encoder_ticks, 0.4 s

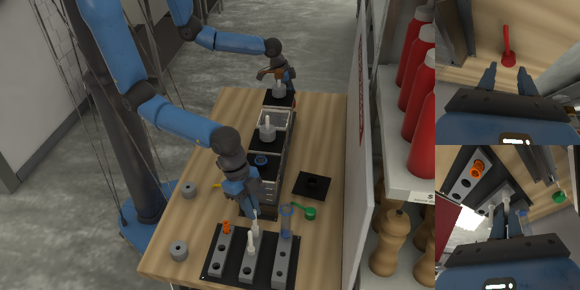R joints 24 5 88 -3 -73 6, 498 -416 121, 30 -18 -94, 51 86 -1, 11. L joints 6 4 78 1 -61 -1, 523 258 55, 34 3 -94, -8 100 0, 46. Torso joints 826. Base. Camera 656 -1042 920, -26 71 -65, 96 26 -10
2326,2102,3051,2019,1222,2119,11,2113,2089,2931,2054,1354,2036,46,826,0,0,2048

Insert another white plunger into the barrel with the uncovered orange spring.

2312,2094,3174,2020,1108,2114,0,2113,2089,2931,2055,1354,2036,46,826,0,0,2048
